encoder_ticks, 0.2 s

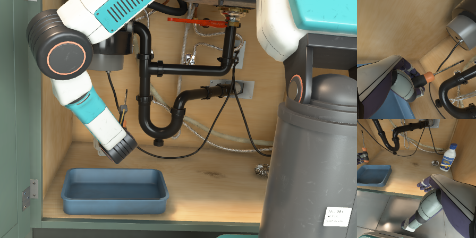R joints -35 19 -12 137 -164 37 -143, 238 -75 227, -10 61 -79, 96 -15 -24, 93, tips 15 -10 122, 21 103 119, 4 105 123, -13 105 119, -28 102 98. L joints 17 52 -48 87 103 49 50, 525 350 178, 86 -46 -20, -43 -88 19, 26, tips 15 -25 122, 21 -66 123, 4 -67 123, -12 -66 119, -27 -66 107. Torso joints 25. Camera -565 323 530, 96 -13 -26, -11 -99 9
1650,2265,1917,3606,181,2464,423,93,15,-10,122,21,103,119,4,105,123,-13,105,119,-28,102,98,2242,2638,1507,3040,3215,2601,2612,26,15,-25,122,21,-66,123,4,-67,123,-12,-66,119,-27,-66,107,25

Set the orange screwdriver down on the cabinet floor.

1650,2265,1916,3606,181,2464,423,93,15,-10,122,21,103,119,4,105,123,-13,105,119,-28,101,98,2215,2652,1501,3154,3370,2622,2379,11,16,-45,115,20,-54,120,4,-61,120,-12,-65,119,-27,-66,107,25
